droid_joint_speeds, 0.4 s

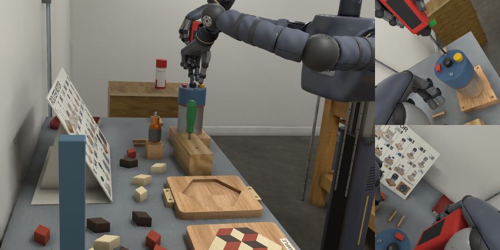R joints 97 51 -67 118 68 -102 70, 510 -208 355, 5 0 -100, 98 -19 5, 35, tips 15 21 124, 20 72 126, 4 71 125, -13 70 122, -28 87 110. L joints 90 16 -78 73 106 -71 -34, 561 -52 259, 0 0 -100, -1 100 0, 30, tips 15 -25 124, 24 -69 125, 7 -69 125, -10 -40 66, -21 -39 59. Torso joints 745. Base. Camera 1144 1195 509, -39 -88 -28, -92 39 7

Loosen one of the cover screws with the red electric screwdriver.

[0.00, 0.00, 0.00, -0.01, 0.00, 0.00, 0.00, 0.78, 0.000, 0.000, 0.000, 0.000, 0.000, 0.000, 0.000, 0.000, 0.000, 0.000, 0.000, 0.000, 0.000, 0.000, 0.000, 0.00, 0.00, 0.00, 0.00, 0.00, 0.00, 0.00, 0.69, 0.000, 0.000, 0.000, 0.000, 0.000, 0.000, 0.000, 0.000, 0.000, 0.000, 0.000, 0.000, 0.000, 0.000, 0.000, 0.000, 0.000, 0.000, 0.000]
